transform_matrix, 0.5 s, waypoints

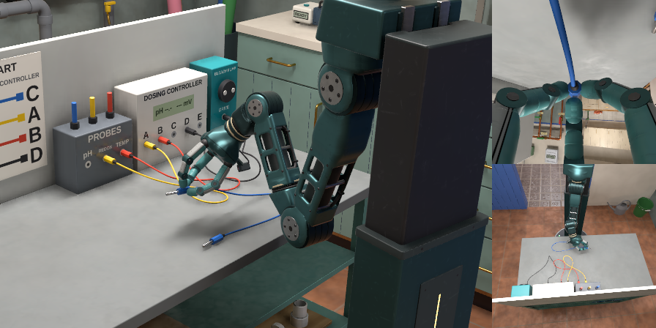R 418 133 103, 8 74 -67, -85 40 34, 10, tips 0 -14 152, 14 8 152, -8 5 149. Base. Camera -918 1075 849, 71 -59 -39, -62 -78 4
matrix: -0.520 -0.850 0.085 0.418 -0.539 0.404 0.739 0.133 -0.662 0.339 -0.668 0.103; gripper: 0.010; thumb: 0.000 -0.014 0.152; index: 0.014 0.008 0.152; middle: -0.008 0.005 0.149
base: 0.000 0.000 0.000

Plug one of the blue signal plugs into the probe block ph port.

matrix: -0.678 -0.640 0.360 0.484 -0.292 0.685 0.667 0.157 -0.674 0.348 -0.652 0.123; gripper: 0.000; thumb: 0.000 -0.011 0.150; index: 0.009 0.005 0.149; middle: -0.010 0.005 0.150
